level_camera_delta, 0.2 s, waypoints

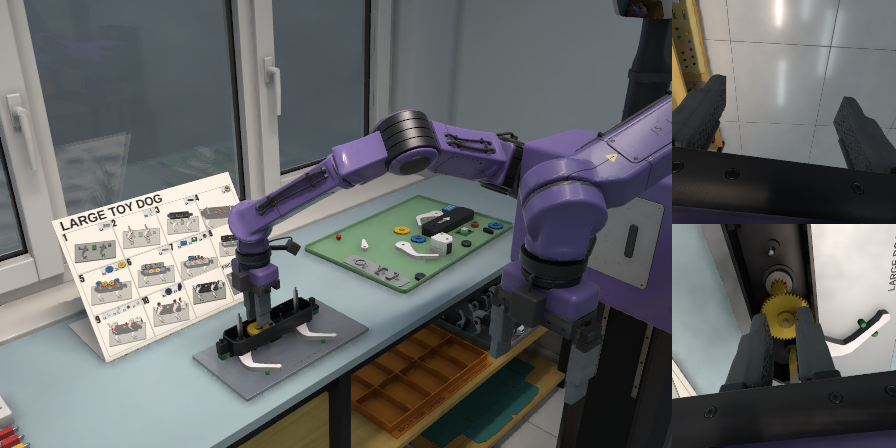R -163 669 1044, 0 100 0, 70 -1 -72, 24. L 233 444 580, 0 100 0, 60 0 -80, 94. Base. Camera 1461, 0 41 91, 100 1 0

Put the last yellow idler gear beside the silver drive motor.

R519455530500501500500 L501500500500500500500
